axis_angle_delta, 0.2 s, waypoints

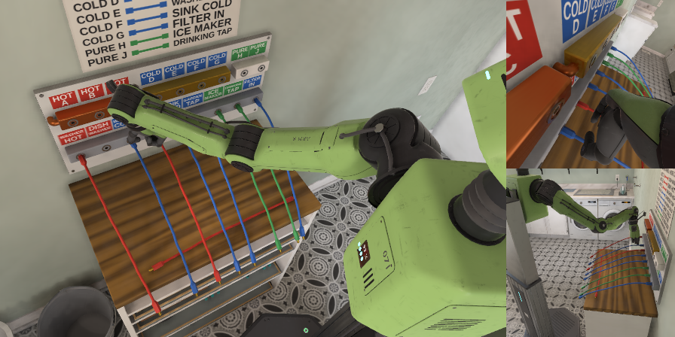R 556 -467 1062, 38 -1 -92, -80 -51 -33, 9, tips 17 29 106, 18 64 108, 6 43 74, -10 40 66. Base. Camera 366 218 1904, -11 -59 -80, -99 1 13

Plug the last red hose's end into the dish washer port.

position: 0.3 2.4 0.4; rotation: 0.09 -0.12 0.99 6.3; gripper: 0.9; thumb: 0.0 0.0 0.0; index: 0.0 -0.1 0.0; middle: 0.0 0.0 -0.1; ring: 0.0 0.0 -0.1
base: 0.0 0.0 0.0
